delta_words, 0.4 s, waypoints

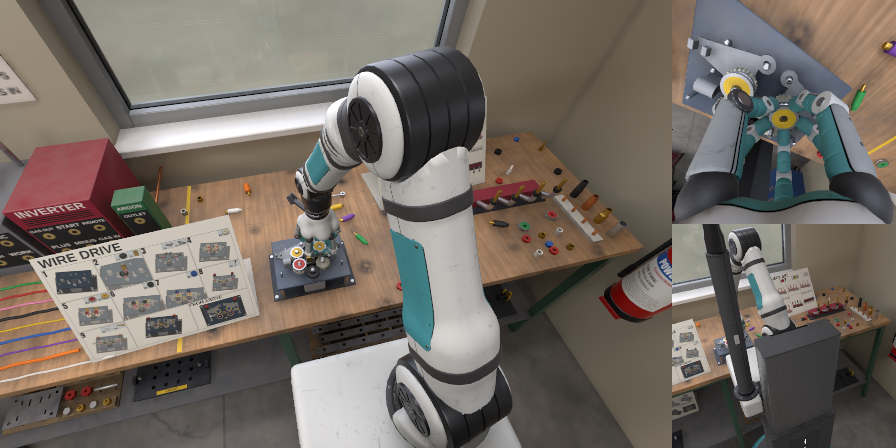R -45 737 486, 0 100 0, 99 0 -15, 31, tips 0 -24 146, 22 -8 147, 14 19 146, -14 18 146, -22 -7 147. Base. Camera 1701, 0 80 60, 100 0 0

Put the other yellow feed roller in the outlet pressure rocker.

R right 0 open 2t500499500i501500500m501501500r500501500l500500499 B500500500
